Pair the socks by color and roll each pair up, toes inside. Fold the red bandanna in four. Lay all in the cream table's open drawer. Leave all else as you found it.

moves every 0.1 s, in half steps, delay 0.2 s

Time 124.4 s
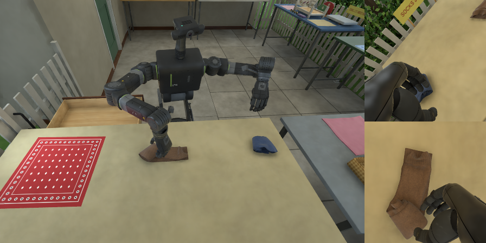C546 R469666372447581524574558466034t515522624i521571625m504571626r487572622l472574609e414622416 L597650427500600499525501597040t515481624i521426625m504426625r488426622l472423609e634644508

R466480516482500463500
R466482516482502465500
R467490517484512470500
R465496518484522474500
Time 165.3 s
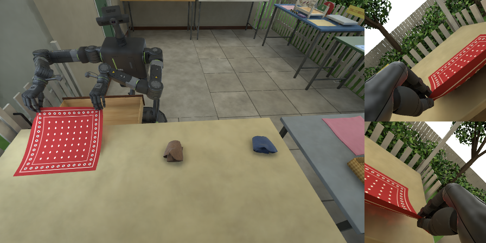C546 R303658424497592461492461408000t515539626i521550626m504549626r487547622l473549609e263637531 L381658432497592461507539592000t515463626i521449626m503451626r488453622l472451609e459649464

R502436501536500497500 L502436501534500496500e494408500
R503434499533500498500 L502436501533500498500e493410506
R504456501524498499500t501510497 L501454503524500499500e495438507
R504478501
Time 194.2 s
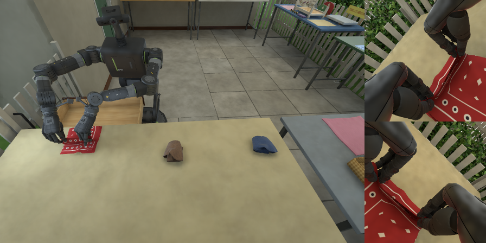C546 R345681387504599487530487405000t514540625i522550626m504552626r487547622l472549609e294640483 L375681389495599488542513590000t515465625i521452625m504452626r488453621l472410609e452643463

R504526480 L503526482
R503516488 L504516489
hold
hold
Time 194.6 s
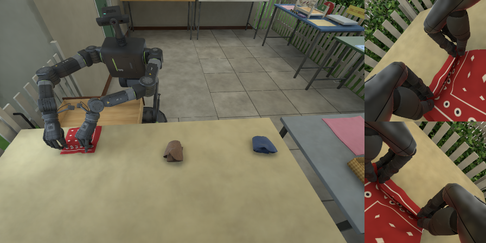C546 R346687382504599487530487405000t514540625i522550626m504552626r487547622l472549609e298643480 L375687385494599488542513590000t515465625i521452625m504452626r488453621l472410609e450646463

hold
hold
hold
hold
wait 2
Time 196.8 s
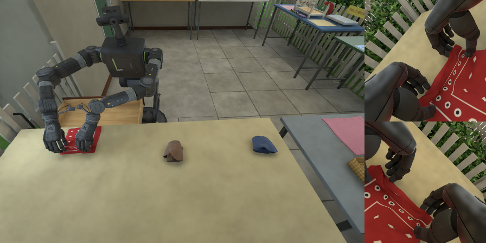C546 R346687380505598483530482406030t515525625i521569626m504569625r488570622l472572609e298644480 L375687383493598484541518589030t515475625i521431626m504431625r488430622l473428609e450647463

R502460494494500498500 L505460493495500502500
R497432507502502501500 L501432509503498499500
R473422524506504502500 L489426534508496497500
R448432538507506503500 L475438557513494494500
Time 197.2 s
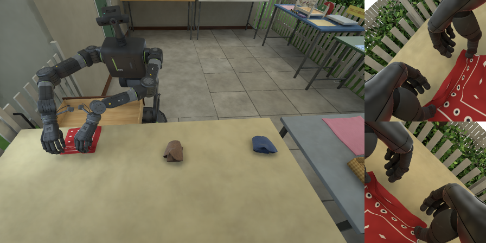C546 R346680378506598479529478407030t515525625i521569626m504569625r488570622l472572609e298641480 L376680381491598480540522589030t515475625i521431626m504431625r488430622l473428609e451644463

R428442545509506504500 L464452574518492492500e476460501
R419448547510508502500e455472538 L459462581520492493500e469462503
R414452550510508502500e455472542 L460466583520490493500e467454506
R414450550510510502500 L462464584520490493500e464436509
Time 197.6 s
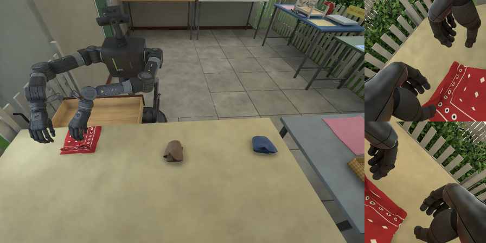C546 R332668387504599485525484404030t515525625i521569626m504569625r488570622l472572609e289635487 L369670395496600491536510593030t515475625i521431626m504431625r488430622l473428609e447636463

R415452550509508504500 L464464585520490493500e461436512
R421456546507508503500 L467468577518490492500
R454470529 L479478548
L495492517505498498500
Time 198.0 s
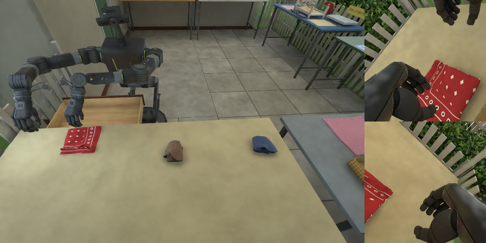C546 R313659397501600490519490402030t515525625i521569626m504569625r488570622l472572609e280630497 L361663412501600504529495595030t515475625i521431626m504431625r488430622l473428609e440624465

R504498500502500501500
hold
R501496503
hold
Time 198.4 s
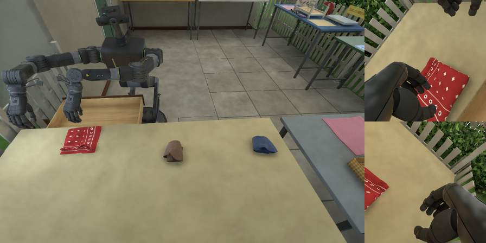C546 R312658398501600492518492402030t515525625i521569626m504569625r488570622l472572609e280630497 L360663414502600507528493596030t515475625i521431626m504431625r488430622l473428609e439624466

L499496504
R500496504 L499496504
L501496503
hold
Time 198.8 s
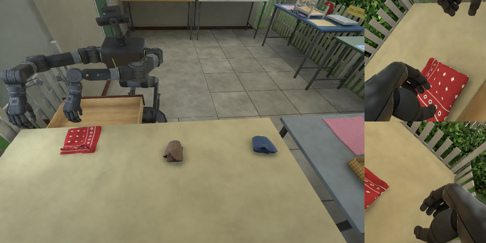C546 R311658398501600492518492402030t515525625i521569626m504569625r488570622l472572609e280630497 L360663414502600507529493596030t515475625i521431626m504431625r488430622l473428609e439624466

hold
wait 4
R508500501 L504500500497500501500
R541518499492498499500 L515512484487502506500
R579538495486494497500 L529528466477504508500
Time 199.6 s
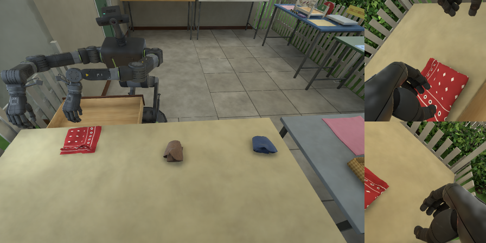C546 R311658398501600492518491402030t515525625i521569626m504569625r488570622l472572609e280630498 L360662414502600506529493596030t515475625i521431626m504431625r488430622l473428609e439624466

R597550493484492496500 L536538458472504510500
R600550492483494495500e510524485 L536538458470504510500
R598552496480494496500e514524482 L534538458470504512500
R593550494480494496500 L531538459472504510500
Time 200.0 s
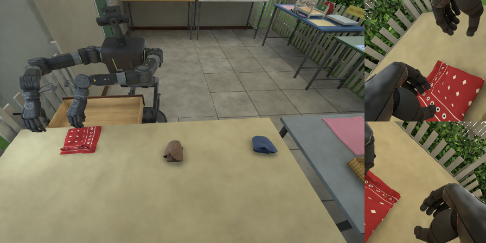C546 R330668396504598481522481404030t515525625i521569626m504569625r488570622l472572609e281635495 L366670405496599488531513594030t515475625i521431626m504431625r488430622l473428609e450630463

R574550488483494495500 L526542461475504509500
R553554480484496496500 L521548463477502508500e522538500
R526550472486498497500 L514548465483502506500
R511546468488498497500 L508544464488500504500
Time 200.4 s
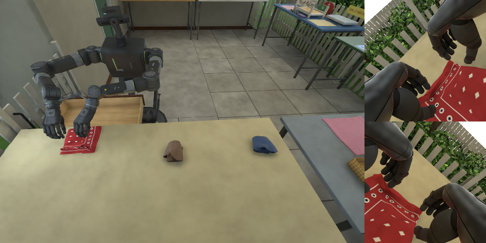C546 R345679393508595469525468409030t515525625i521569626m504569625r488570622l472572609e285642491 L371679396489595470532532589030t515475625i521431626m504431625r488430622l473428609e458638463

R503532465491500496500 L506532464492500503500
R504512463493500497500 L504512463494500504500
R507502462 L507502462495500502500
R506502464496500500500 L508502462495500502500
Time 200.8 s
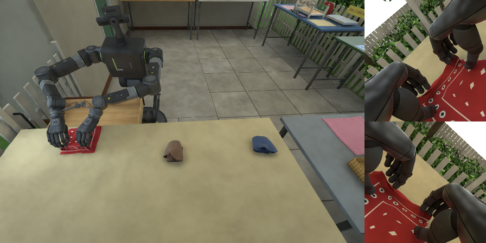C546 R347686385511592463524461411030t515525625i521569626m504569625r488570622l472572609e289647488 L372686387486592464531539587030t515475625i521431626m504431625r488430622l473428609e457643463

R503500465 L506500464
R503498465 L505498465
R504488467500500500500 L504488469501500498500
R504476474504502501500 L504476474503498497500e472480500
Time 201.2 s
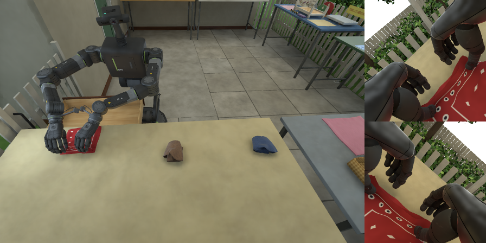C546 R347687377511592461525460412030t515525625i521569626m504569625r488570622l472572609e294648484 L373687379486591462531541586030t515475625i521431626m504431625r488430622l473428609e453645463

R499452487509502504500e520462482 L500452489510498497500e474462500
R485434505514502503500e508450490 L496436509515498495500
R460430529516502504500e482452512 L484436545520498493500
R434446551517504505500e460466529 L477454575524498493500
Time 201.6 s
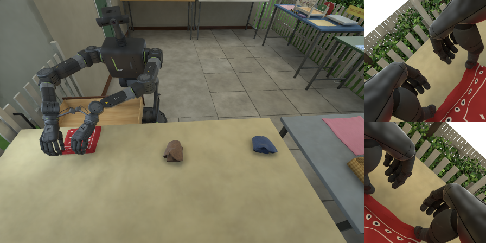C546 R346678373509594467524466409030t515525625i521569626m504569625r488570622l472572609e297641481 L373679376488594468531534589030t515475625i521431626m504431625r488430622l473428609e449637463

R421452559517506505500e452472539 L472462588527498491500
R421452559516506502500e454472540 L472462588527498491500
R421450559516506502500 L471462590527496491500
R421450559517506505500 L473464590525496491500
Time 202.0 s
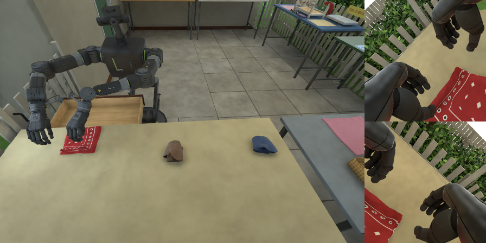C546 R331668384505597478521477405030t515525625i521569626m504569625r488570622l472572609e288634489 L367670393494599485531516594030t515475625i521431626m504431625r488430622l473428609e446629464

R421448559517506505500 L471462590527496491500
R426452557517504505500 L473466584525498491500
R453470537512502503500 L486478552517498494500
L496490522
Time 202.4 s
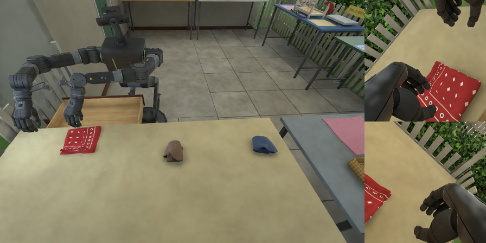C546 R314659397502599489518489402030t515525625i521569626m504569625r488570622l472572609e280629497 L361663412501600503529497596030t515475625i521431626m504431625r488430622l473428609e441623465

hold
R504498500
hold
hold
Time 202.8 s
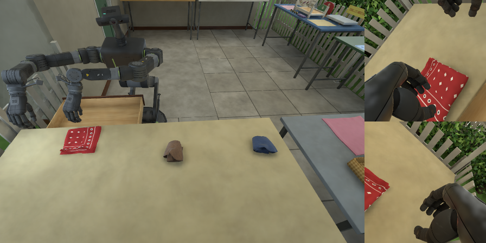C546 R312658398502600492518492402030t515525625i521569626m504569625r488570622l472572609e280629498 L360662414502600507529493596030t515475625i521431626m504431625r488430622l473428609e439623466

L500538504501500498500t500502500i500498500m500498500r500498500l500498500e498514499
L500580504503500499500t500507500i500493500m500493500r500493500l500493500e496534494
L502598505505500498500t500513500i500488500m500487500r500488500l500489500
L502584505i500489500r500489500
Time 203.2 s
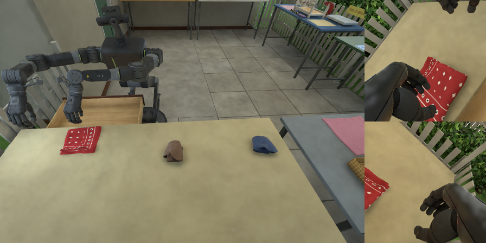C546 R312657398502600492518491402030t515525625i521569626m504569625r488570622l472572609e280629498 L359670415502600508529492595034t515478625i521428626m504428625r488428622l473426609e439626465

L500562506l500495500
L500540504l500496500
L501530503
L504526501l500499500
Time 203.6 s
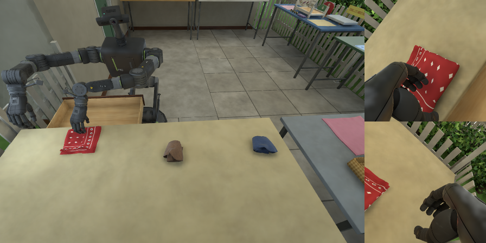C546 R312658398501600492518492402030t515525625i521569626m504569625r488570622l472572609e280629498 L359685415503600509529490595056t515488625i521417626m504418625r488417622l473416609e439633465

L504516501
hold
L502498501
hold
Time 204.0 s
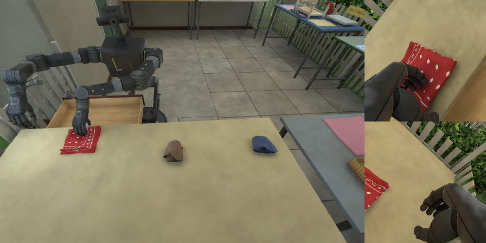C546 R312657398502600492518492402030t515525625i521569626m504569625r488570622l472572609e280629498 L359689415503600509529490595056t515489625i521417626m504418625r488417622l473415609e440636464

hold
hold
hold
Lm500499500
L504500501i500499499
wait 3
Li499500500
L502500512497500501500
L501502535492500503500
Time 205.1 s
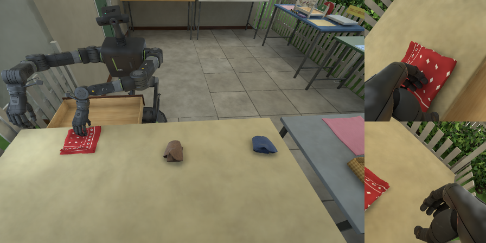C546 R312658398502600492518492402030t515525625i521569626m504569625r488570622l472572609e280629498 L360689415503600509529491595057t515489625i521417625m504418625r488417622l473415609e440636464

L502506550485500505500i500500501
L500510554476500507500m501500500e527514496
L499512551468500509500e525524497
L498514553466502510500i501501500m501501500e519524497
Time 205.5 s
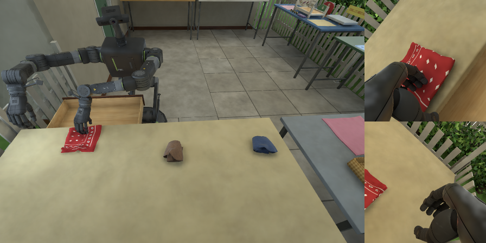C546 R312658398502600492518492402030t515525625i521569626m504569625r488570622l472572609e280629498 L359689421501600500529499596058t515489625i520416625m504416625r488417622l473415609e445636464

L499514545466502510500i501502500m500502500e512520498
L499514530468500511500e504518500
L500512517468500511500
L500512511465500512500i500502500m500503500
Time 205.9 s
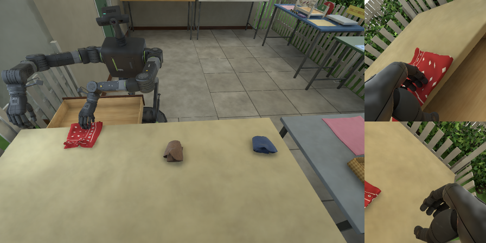C546 R312658398502600492518492402030t515525625i521569626m504569625r488570622l472572609e280629498 L359692429494597475528525592058t515489625i521416626m504415625r488417622l473415609e448640463

L502512505465502512500
L501512503465502512500
L501512503466500510500e490526504
L501512503466500510500e485526505
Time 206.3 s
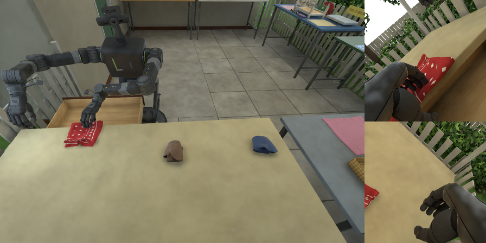C546 R312658398502600492518492402030t515525625i521569626m504569625r488570622l472572609e280629498 L358694429485585450525552581056t515489625i521418626m504418625r488417622l473415609e448646463

L501512503465500512500i500500499e485530505
L502514501465500512500m500499500e486542507
L500510500473500509500i500499500e491540507
L501504503485500505500
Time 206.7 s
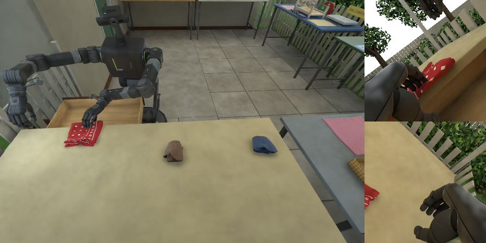C546 R312658398501600492518492402030t515525625i521569626m504569625r488570622l472572609e280629498 L358696429480571433521570568056t515489625i521418625m504418625r488417622l473415609e446652465

L501500503m499500500
hold
hold
hold
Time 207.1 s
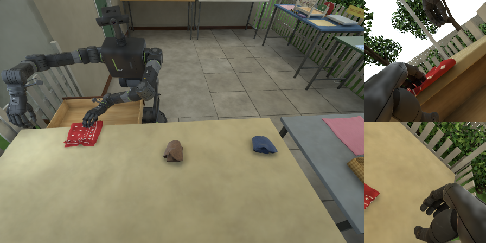C546 R312657398502600492518492402030t515525625i521569626m504569625r488570622l472572609e280629498 L358697429478564426519577561057t515489625i521417625m504417625r488417622l473415609e445655465

Lm501500500
Lt500498500i500503500m501503500r500503500l500502500
L502494501t500496500i500505500m500505500r500505500l500505500
L500492500503500499500i500505500m500505500r500505500
L500490500t500496500i500505500m500505500r500505500l500504500
L501490503503500499500t500496500i500505500m500505500r500506500l500504500
L501490503t500496500i500505500m500505500r500506500l500504500
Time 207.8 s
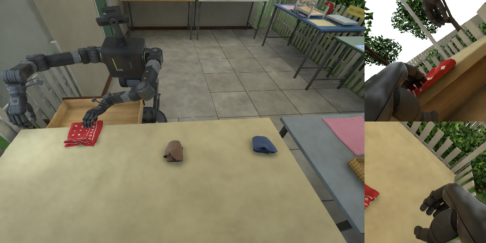C546 R312658398502600492518492402030t515525625i521569626m504569625r488570622l472572609e280629498 L358696428479565427519576562050t515485625i521421625m504420625r488422622l473420609e445655465

L500488500502500501500t500496500i500505500m500505500r500506500l500504500
L500488500504500500500t500496500i500505500m500505500r500506500l500505500
L502488501t500495500i500505500m500505500r500506500l500505500
L502488501t500495500i500505500m500505500r500506500l500505500
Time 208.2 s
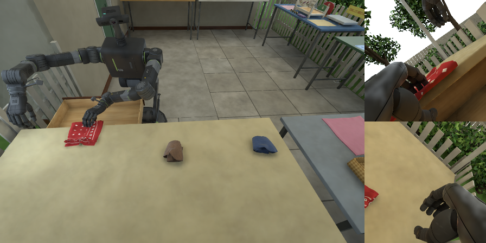C546 R312658398502600492518492402030t515525625i521569626m504569625r488570622l472572609e280629498 L357695428479567428519575564038t515480625i521428625m504427625r488430622l472426609e446653465

L502490501502500501500t500495500i500505500m500505500r500506500l500505500
L502490501503500499500t500494500i500505500m500505500r500506500l500505500
L502490501503500499500t500494500i500505500m500505500r500506499l500505500
L500488500t500494500i500505500m500505500r500506499l500505500
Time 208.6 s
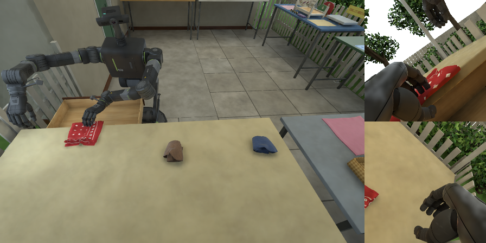C546 R312658398502600492518492402030t515525625i521569626m504569625r488570622l472572609e280629498 L357693428479568429519574565027t515475625i521433625m504433625r488437622l472431609e446652464

L499490502503500499500t500495500i500505500m500505500r500506500l500506500
L501490503t500494500i500505500m500505500l500506500
L501488503503500499500t500494500i500505500m500505500r500505500l500506500
L502488501t500494500i500506500m500505500r500505500l500506500e498488499
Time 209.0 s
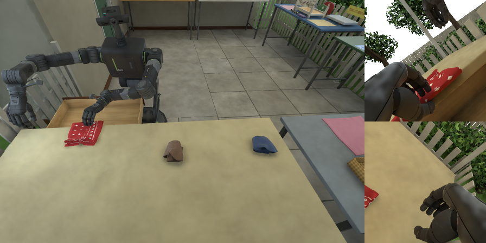C546 R312658398502600492518492402030t515525625i521569626m504569625r488570622l472572609e280629498 L357692428480569431520572566014t515468625i521439626m504439625r488444622l472438609e446651464

L500490500502500501500t500494500i500506500m500505500r500505500l501506500
Lt500494500i500506500m500505500r500505500l501506500
Lt500493499i500507499m500506499l500506500
Lt500492499i500508498m500506499
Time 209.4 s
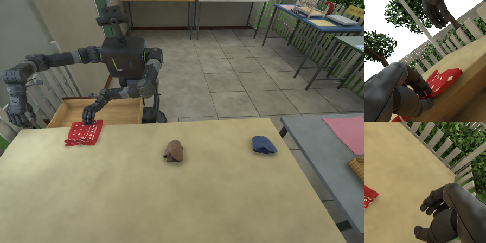C546 R312657398502600492518491402030t515525625i521569626m504569625r488570622l472572609e280629498 L357690428480570432520571567001t515462625i521445626m504445626r488450622l472446610e446649464

Lt500495499m500506499
Lt500493498i499505498m500502499
Lt500488496i498507498m500503498
hold
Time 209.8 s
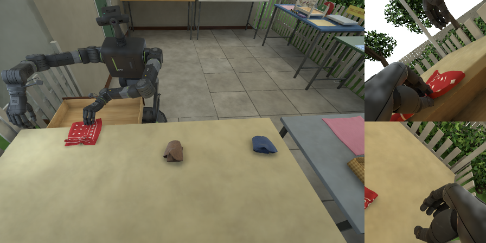C546 R312658398502600492518492402030t515525625i521569626m504569625r488570622l472572609e280629498 L357690428480570432520571567000t515463626i522448626m504448627r488453622l472451610e446649464

hold
Lm501504498
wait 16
L500468504515502495500
L496440509528506490500e513446494
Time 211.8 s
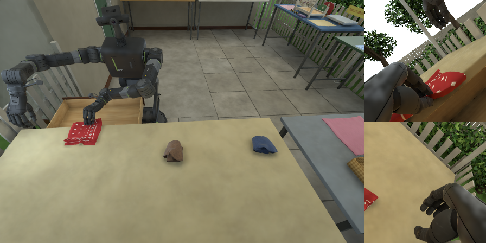C546 R312658398502600492518492402030t515525625i521569626m504569625r488570622l472572609e280629498 L357690428480570432520571567000t515461626i521447626m504447626r488453622l472451609e446650464

L493422512532508489500t501489497e513432494
L490426513535508488500e505438498
L491442512535506488500e500450500
L491454507536504486500
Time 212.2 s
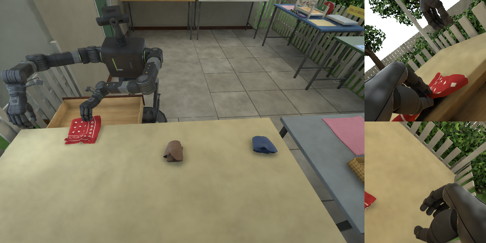C546 R312657398502600492518492402030t515525625i521569626m504569625r488570622l472572609e280629498 L356679430482583447527556578000t515461626i521447626m504448626r488453622l472451609e449638463

L491464505536504486500
L491466507537506487500
L488466519536508486500
L484470530531510487500
